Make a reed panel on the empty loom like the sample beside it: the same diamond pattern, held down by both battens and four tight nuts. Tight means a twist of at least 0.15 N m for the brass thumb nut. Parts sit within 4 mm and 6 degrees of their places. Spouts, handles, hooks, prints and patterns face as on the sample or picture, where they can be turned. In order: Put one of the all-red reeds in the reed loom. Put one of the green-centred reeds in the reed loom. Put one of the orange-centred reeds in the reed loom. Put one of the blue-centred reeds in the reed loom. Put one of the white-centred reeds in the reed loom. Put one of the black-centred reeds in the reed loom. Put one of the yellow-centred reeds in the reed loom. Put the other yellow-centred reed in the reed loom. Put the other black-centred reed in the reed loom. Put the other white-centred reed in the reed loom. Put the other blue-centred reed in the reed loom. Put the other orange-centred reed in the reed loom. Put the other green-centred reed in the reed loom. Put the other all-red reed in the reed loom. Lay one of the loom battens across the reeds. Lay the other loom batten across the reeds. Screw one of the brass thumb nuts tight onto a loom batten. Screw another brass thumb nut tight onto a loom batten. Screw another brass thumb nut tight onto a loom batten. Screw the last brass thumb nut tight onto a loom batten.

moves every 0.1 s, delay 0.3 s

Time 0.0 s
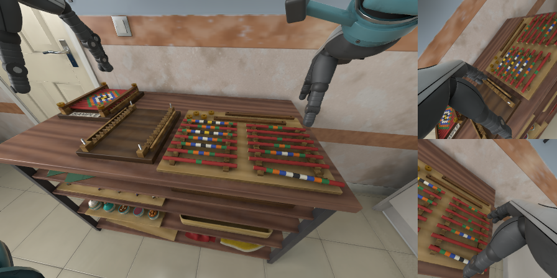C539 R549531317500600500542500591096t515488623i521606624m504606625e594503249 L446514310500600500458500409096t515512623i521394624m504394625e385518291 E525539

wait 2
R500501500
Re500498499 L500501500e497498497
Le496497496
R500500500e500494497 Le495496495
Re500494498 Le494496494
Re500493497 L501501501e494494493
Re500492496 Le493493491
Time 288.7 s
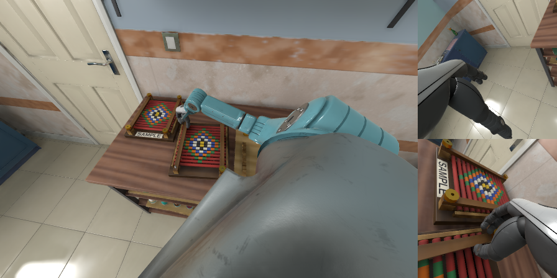C551 R470633383500600500434500575033t515523624i524571625m506571625e551590331 L386576214500600500579500438096t515512623i521394624m504394625e414537126 E448551

R488501511m500502501
R489501514500498500500
R493501517500498500500m500506502
R501500522500498500500m500506502
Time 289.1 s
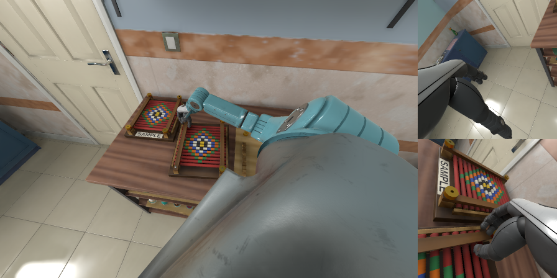C551 R469633385501600499431501573030t515523624i524571625m506567624e548589333 L386577214500600500579500438096t515512623i521394624m504394625e414537127 E448551

R505500523500498500500
R498500505501498500500
R490500483501498500500m500499500
R496500473500498500500m500498499
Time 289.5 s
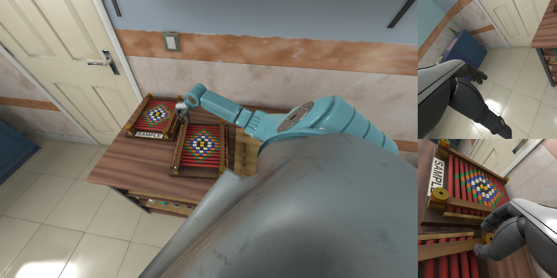C551 R468633393500600499429501570034t515523624i524571625m507573626e544586335 L386577214500600500579500438096t515512623i521394624m504394625e415537126 E448551

R509500475500498500500
R519500486500498500500
R521500496500498500500m500499500
R511499503499498500500
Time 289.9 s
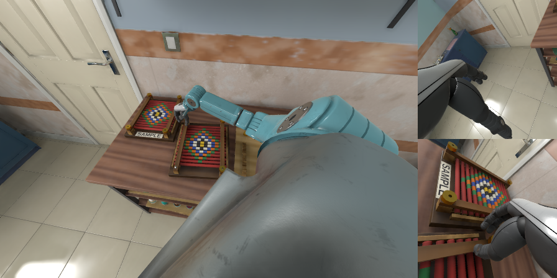C551 R468633385500600500427500568033t515523624i524571625m506572625e548588333 L386577214500600500579500438096t515512623i521394624m504394625e415537127 E448551

R500500505499497500500
R491501507
R487501509500498500500
R488501512m499505501
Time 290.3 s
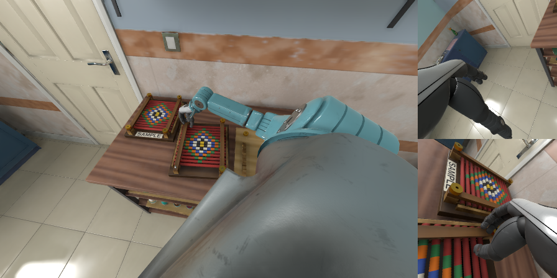C551 R472633384500600499424501565032t515523624i524571625m507569625e553587333 L386577214500600500579500438096t515512623i521394624m504394625e415537127 E448551

R492501516500498500500m499506501
R498500522500498500500m499506501
R503500523501498500500
R498500505501498500500m500501501
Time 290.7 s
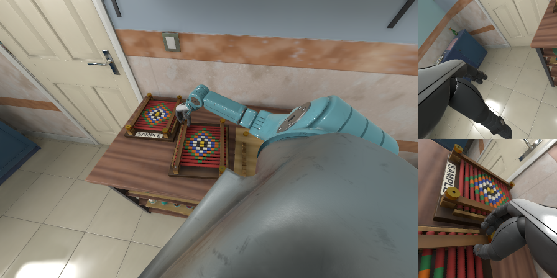C551 R468633388500600499423501563032t515523624i524571625m506570625e548586335 L386577214500600500579500438096t515512623i521394624m504394625e415537127 E448551

R491500482500498500500m501499500
R498500472500498500500m501498500
R512500476500498500500
R521500488500498500500
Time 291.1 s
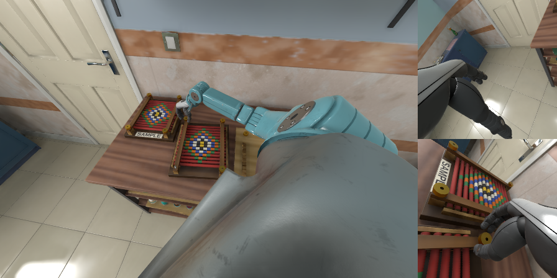C551 R466633390500600500421500561034t515523624i524571625m506573626e546586336 L386577214500600500579500438096t515512623i521394624m504394625e414537126 E448551

R521500499500497500500m500499500
R511500504
R500500505499498500500
R491500506500498499500m499500500
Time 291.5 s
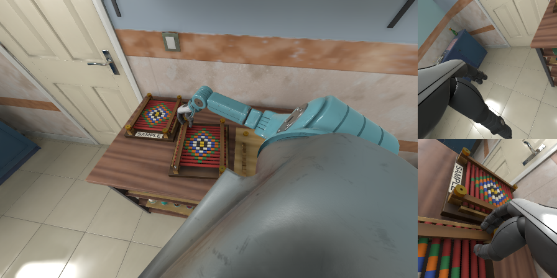C551 R473633384500600500419500558033t515523624i524571625m507572625e555586334 L386576214500600500579500438096t515512623i521394624m504394625e414537126 E448551

R487500508500498500500
R487501511500498500500
R490501515500498500500m499505501
R496501522m499506501
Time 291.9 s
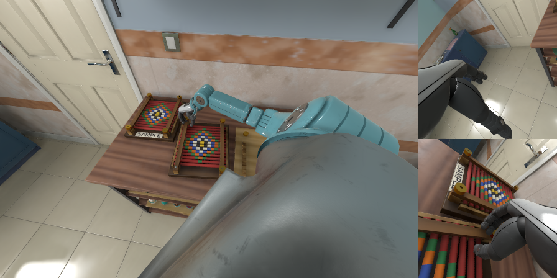C551 R471632386500600500417500555031t515523624i524571625m507567624e552585335 L386577214500600500579500438096t515512623i521394624m504394625e414537127 E448551

R501502526500499500500m499505501
R502502518500499500500
Rm500499500
Rm501498500
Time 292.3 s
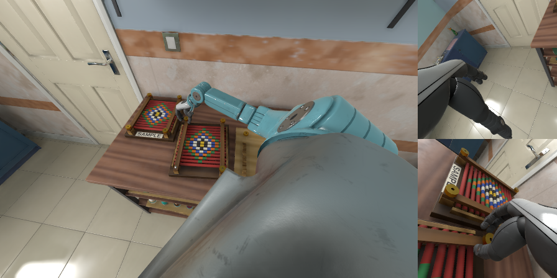C551 R469633393500600499415501553034t515523624i524571625m506573625e546584337 L386577214500600500579500438096t515512623i521394624m504394625e415537126 E448551

R500499500
hold
Rm500499500
R499500498
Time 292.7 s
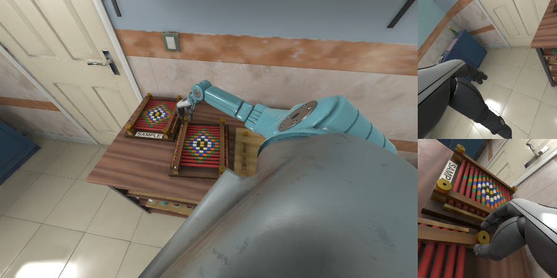C551 R469633395500600499415500553033t515523624i524571625m507572626e545583338 L386577214500600500579500438096t515512623i521394624m504394625e415537126 E448551

R496500487500499500500
R495500476
R503500473501498500500
R514500478
R522500489500498500500
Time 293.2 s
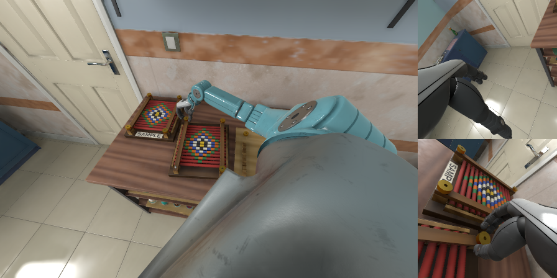C551 R468633391500600499415500552033t515523624i524571625m506571625e547584337 L386577214500600500579500438096t515512623i521394624m504394625e415537126 E448551

R522499500
R511500505499498500500
R498500505
R490501505500499500500
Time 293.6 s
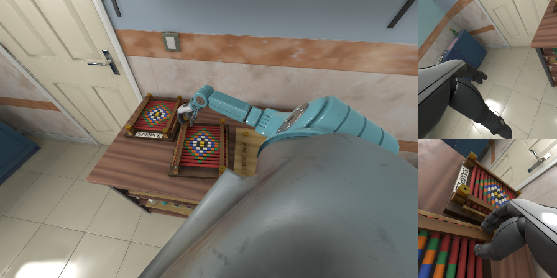C551 R474633384500600501413500550033t515523624i524571625m507571625e557584335 L386577214500600500579500438096t515512623i521394624m504394625e414537127 E448551

R485501506500499500500
R485501510500499500500m500506501
R488501515500498499500m500509502
R494501522m499509502
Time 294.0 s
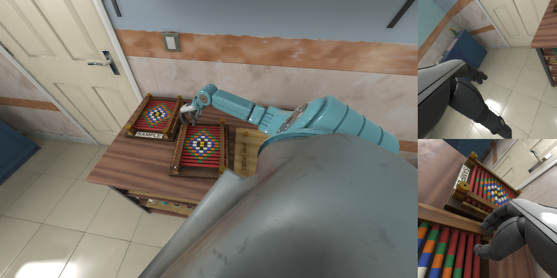C551 R473633386500600500412500548029t515523624i524571625m507565624e553584336 L386577214500600500579500438096t515512623i521394624m504394625e414537127 E448551

R499501524500499500500m499507502
R497501505500499500500
R494500481m500499500
R503500473501498500500m500496499
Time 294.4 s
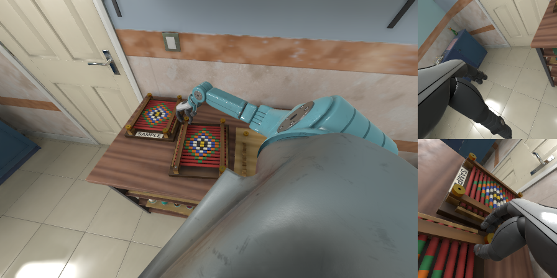C551 R469633392501600500411501546034t515523624i524571625m506574626e546583338 L386577214500600500579500438096t515512623i521394624m504394625e415537127 E448551

R516499479
R523500492500498500500
R521500501
R510500505499499500500
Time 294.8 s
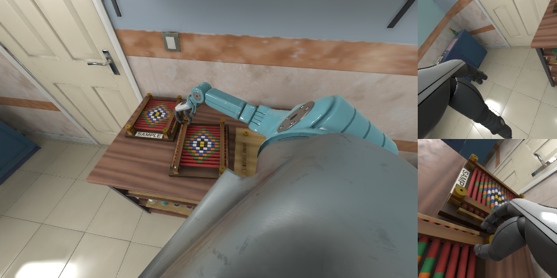C551 R470633386500600501410500544033t515523624i524571625m506573626e553584336 L386577214500600500579500438096t515512623i521394624m504394625e415537127 E448551

R499500505499499500500
R490501505500498500500
R485501505
R484501508500499500500m500506502
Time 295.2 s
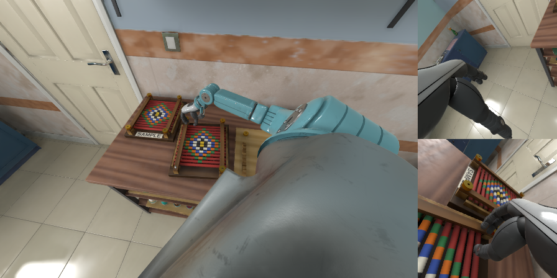C551 R476633386500600500409500542032t515523624i524571625m507570625e556582336 L386577214500600500579500438096t515512623i521394624m504394625e415537127 E448551

R487501514500499500500m500509503
R492501522500498500500m500510503
R497500525m499508502
R497501505500499500500m499503501
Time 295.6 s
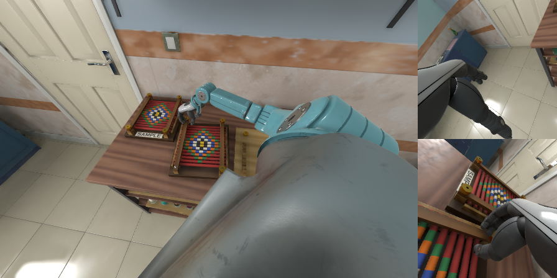C551 R470633387500600499408500540030t515523624i524571625m507566623e550583338 L386577214500600500579500438096t515512623i521394624m504394625e415537127 E448551

R496500481500499500500m500498500
R506500473501498500500m500496499
R517499480
R523500493500499500500
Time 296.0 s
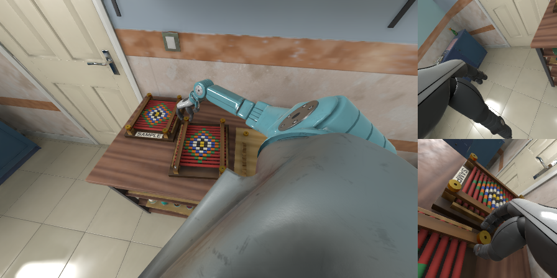C551 R468633391500600500407500538035t515523624i524571625m506575626e547582338 L386577214500600500579500438096t515512623i521394624m504394625e415537126 E448551

R521500503499498500500
R510500506
R498500505500498500500
R489501504
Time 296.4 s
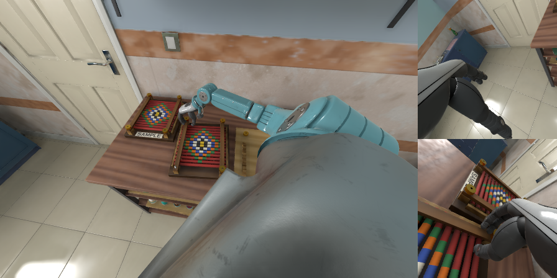C551 R475633385500600501407500536033t515523624i524571625m506571625e557581337 L386576214500600500579500438096t515512623i521394624m504394625e414537126 E448551

R485501504500499500500
R484501506500499499500m500506502
R486501512500499499500m500509503
R490501521500499500500m500511504
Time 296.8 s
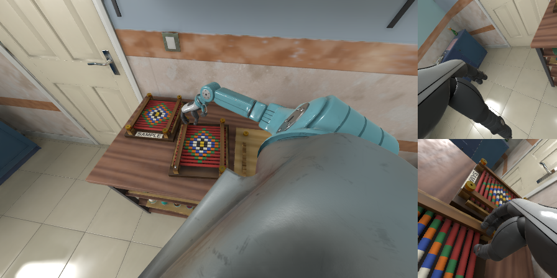C551 R474633387500600500406500534030t515523624i524571625m506565623e553582338 L386577214500600500579500438096t515512623i521394624m504394625e414537127 E448551

R494501526501499500500m500511503
R497502505500499500500
R498500480500498500500m500499499
R508499473m500496499
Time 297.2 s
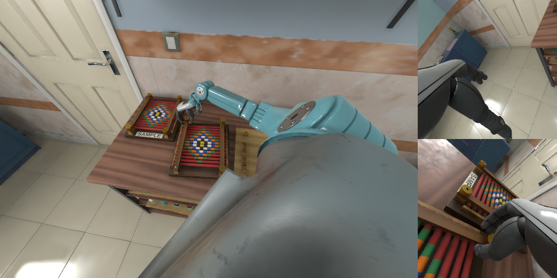C551 R470633392500600500405500532034t515523624i524571625m507574626e545581340 L386577214500600500579500438096t515512623i521394624m504394625e415537127 E448551

R519499481500499500500
R523500495500498500500
R521500505
R509500508500498500500m500499500
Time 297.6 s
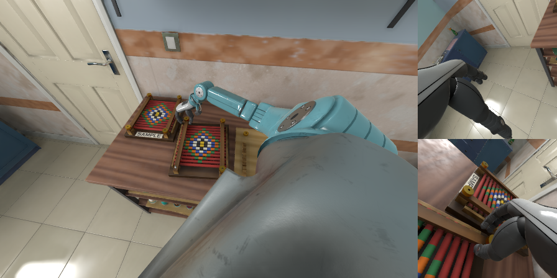C551 R471633386500600500405500530034t515523624i524571625m507573626e553582338 L386577214500600500579500438096t515512623i521394624m504394625e415537127 E448551

R497501504
R489501502500499500500
R485501502500499500500
R484501505500498500500m499505501
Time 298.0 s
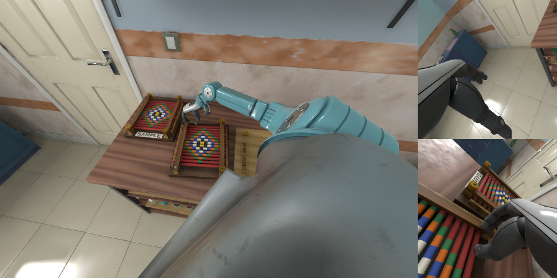C551 R477633387500600500404500527032t515523624i524571625m507570625e556580338 L386577214500600500579500438096t515512623i521394624m504394625e414537127 E448551

R485501511m499508502
R488501520500499500500m499509502
R493501527500499500500m499509502
R497502519m499503501
